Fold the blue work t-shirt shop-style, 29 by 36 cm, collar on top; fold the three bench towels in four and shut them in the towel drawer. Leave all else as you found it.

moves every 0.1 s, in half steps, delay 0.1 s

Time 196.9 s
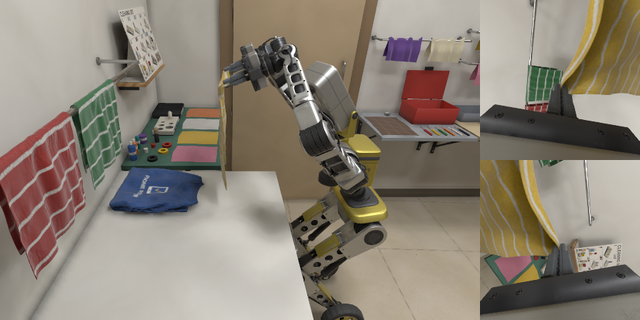C528 R486566546409541497460409499002e546584607 L488566497409541497541591501002e555588445

R478498499 L478500499 B488500500
R480500498 L480500498e499498504 B490500500
R481502499 L482500497 B491500500
R486502500 L486500500 B493500500
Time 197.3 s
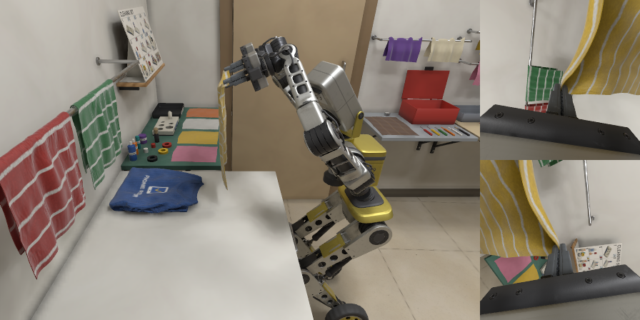C528 R486566546409540497460409499002e551585605 L488566497409541497541591501002e559588447

R490500500 L490500500 B494500500
R493498500 L493500500 B496500500
hold
R500500500
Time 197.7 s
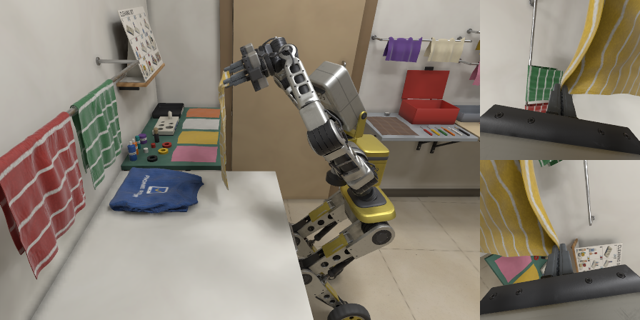C528 R487566546409541497459409499002e553585605 L488566497409541497541591501002e561588447

hold
hold
L500500500
hold
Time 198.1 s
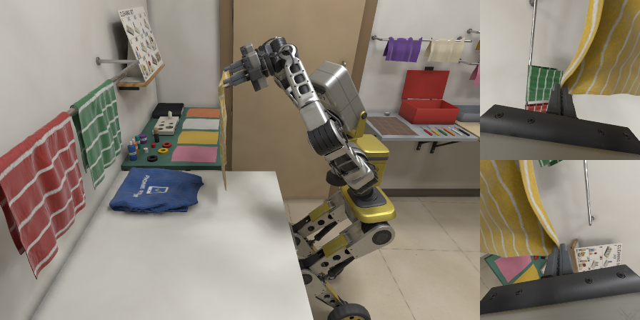C528 R486566546409540497460409499002e553585605 L488566497409541497541591501002e561588447

hold
hold
hold
hold
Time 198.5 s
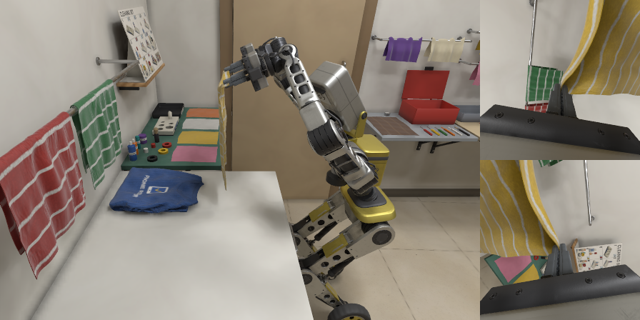C528 R487566546409540497460409499002e553585605 L488566497409541497541591501002e561588447

hold
R492506501500500497500 L492506501500500497500
R480514503501500496500 L482514502501500496500
R472524505500500493500 L474524506500500493500
R472528505500500490500 L472530505501500491500
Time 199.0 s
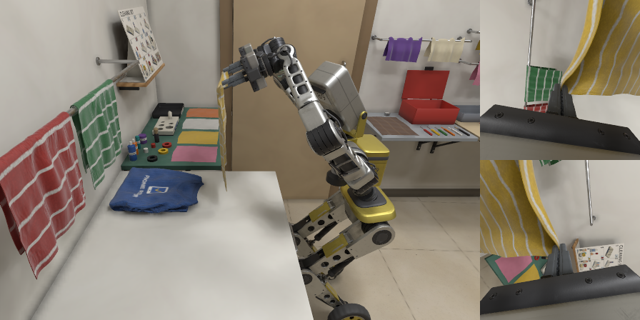C528 R485568547409542497458409499002e552586605 L486567498409542497542591501002e560589448

R478530507501500488500 L478532507500500490500
R484534506501500488500 L484534506500500490500
R491536506500500490500 L491536506500500490500
R497536505500500490500 L495538504501500488500
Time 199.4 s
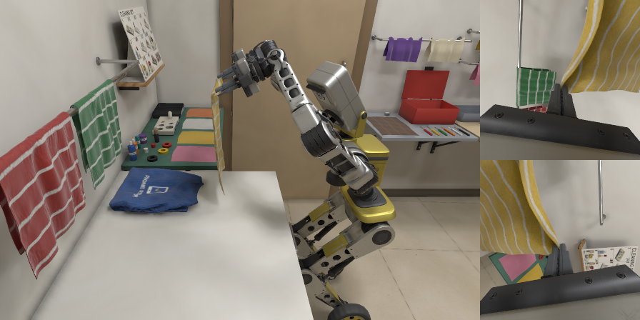C528 R480574548413549497451413499002e549588604 L481574499413548497548588501002e557591450

R504536505501500488500 L503538502502500487500
R513538502502500487500 L513538502502500487500
R525540503500500486500 L526540501500500486500
R534542504500500486500 L535542503500500486500
